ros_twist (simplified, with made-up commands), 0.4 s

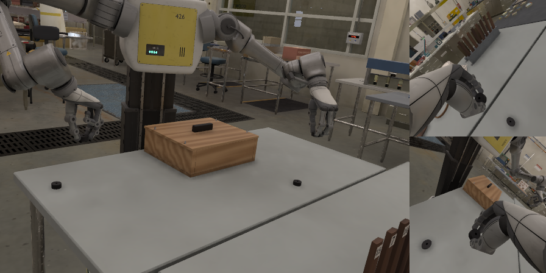R 486 -316 188, -1 2 -100, -52 85 2, 21, tips 15 31 134, 26 67 135, 7 68 135, -11 46 60. L 548 417 212, 0 0 -100, -100 1 0, 20, tips 15 -30 134, 26 -67 135, 7 -67 135, -11 -46 60. Base. Camera 1530 -373 529, -89 36 -30, 34 93 10

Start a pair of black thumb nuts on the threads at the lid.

right_twist: {linear: {x: 0.000, y: -0.001, z: -0.001}, angular: {x: 0.00, y: 0.00, z: 0.00}}
right_gripper: {position: 0.005}
right_thumb: {thumb_x: 0.000, thumb_y: 0.000, thumb_z: 0.000}
right_index: {index_x: 0.000, index_y: 0.000, index_z: 0.000}
right_middle: {middle_x: 0.000, middle_y: 0.000, middle_z: 0.000}
right_ring: {ring_x: 0.000, ring_y: 0.000, ring_z: 0.000}
left_twist: {linear: {x: 0.000, y: -0.002, z: 0.001}, angular: {x: 0.00, y: 0.01, z: 0.00}}
left_gripper: {position: 0.005}
left_thumb: {thumb_x: 0.000, thumb_y: 0.000, thumb_z: 0.000}
left_index: {index_x: 0.000, index_y: 0.000, index_z: 0.000}
left_middle: {middle_x: 0.000, middle_y: 0.000, middle_z: 0.000}
left_ring: {ring_x: 0.000, ring_y: 0.000, ring_z: 0.000}
cmd_vel: {linear: {x: -0.125, y: 0.005}, angular: {z: 0.213}}
